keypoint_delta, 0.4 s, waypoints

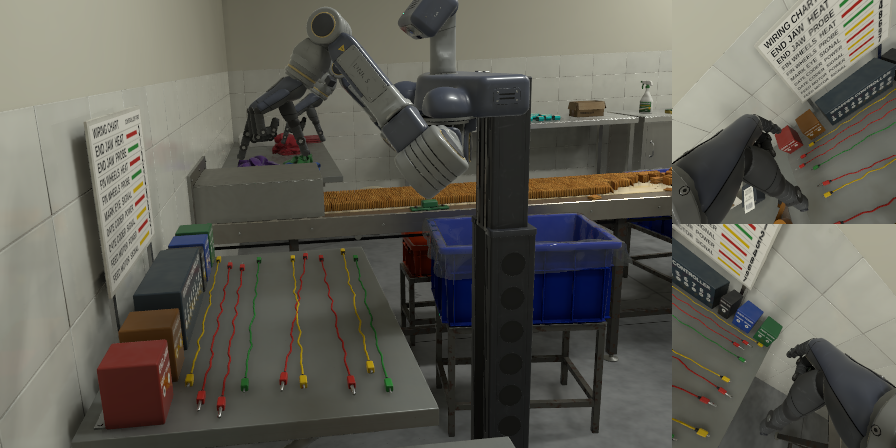R -110 226 1915, 0 100 0, -100 0 -8, 72, tips 15 -12 123, 15 105 124, 6 43 75, -10 40 67, -22 39 62. L -123 158 1159, 0 100 0, 100 0 8, 72, tips 15 12 123, 15 -106 124, 6 -43 74, -10 -40 66, -21 -39 60. Base. Camera 589, -1 25 97, 100 5 0

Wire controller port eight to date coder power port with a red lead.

R500500500t500500500i500500500m500500500r500500499l501500498 L448519487410515476429457492t500500500i500500500m500500501r500500499l501500500 B500500500
